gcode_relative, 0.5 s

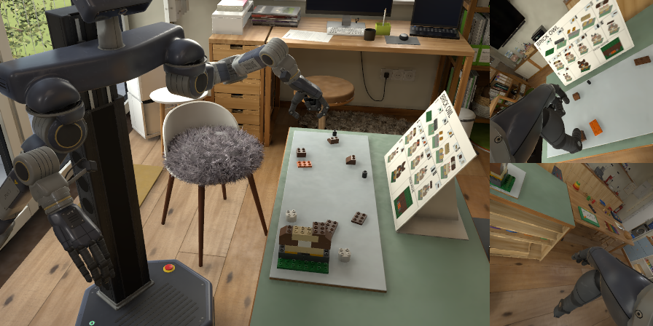R 334 -328 895, 0 0 -100, 100 1 0, 96, tips 15 -12 123, 21 106 124, 4 106 125, -13 107 122, -28 104 102. L 355 465 957, 0 0 -100, -76 -65 0, 37, tips 15 -11 113, 15 -82 113, 6 -43 74, -10 -40 66, -21 -39 59. Base. Camera 1083 -692 1601, -56 65 -51, 76 65 0

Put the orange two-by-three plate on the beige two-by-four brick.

T2 G91 G1 X-10.7 Y13.1 Z-113.2 A0.1 B-0.1 C1.5 S36.6
